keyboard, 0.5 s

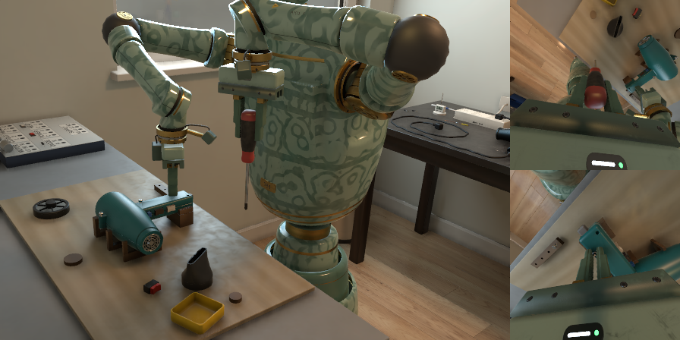R -172 494 1090, -1 100 0, 19 0 -98, 8. L 1 295 921, 0 100 0, -93 0 37, 29. Base. Camera 586, 1 37 93, 100 -4 0

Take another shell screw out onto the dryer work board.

R> a1 q14 x3 L> x28
